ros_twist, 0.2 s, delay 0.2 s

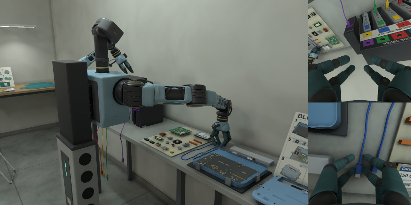R 592 -293 778, -6 -1 -100, -11 99 0, 20, tips 19 -18 131, 19 18 131, -19 11 132, -19 -18 132. L 413 336 1136, 50 -18 -85, 34 94 0, 37, tips 19 26 111, 19 -26 111, -19 -19 131, -19 18 131. Base. Camera -467 -1038 1324, 60 76 -24, 78 -62 -1

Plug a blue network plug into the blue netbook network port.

right_twist: {linear: {x: 0.002, y: -0.003, z: 0.036}, angular: {x: 0.00, y: 0.00, z: 0.00}}
right_gripper: {position: 0.020}
right_thumb: {thumb_x: 0.000, thumb_y: 0.000, thumb_z: 0.000}
right_index: {index_x: 0.000, index_y: 0.000, index_z: 0.000}
right_middle: {middle_x: 0.000, middle_y: 0.005, middle_z: 0.002}
right_ring: {ring_x: 0.000, ring_y: 0.007, ring_z: 0.003}
left_twist: {linear: {x: 0.000, y: -0.002, z: 0.000}, angular: {x: 0.00, y: 0.00, z: 0.00}}
left_gripper: {position: 0.037}
left_thumb: {thumb_x: 0.000, thumb_y: 0.000, thumb_z: 0.000}
left_index: {index_x: 0.000, index_y: 0.000, index_z: 0.000}
left_middle: {middle_x: 0.000, middle_y: 0.000, middle_z: 0.000}
left_ring: {ring_x: 0.000, ring_y: 0.000, ring_z: 0.000}
cmd_vel: {linear: {x: 0.000, y: 0.000}, angular: {z: 0.00}}
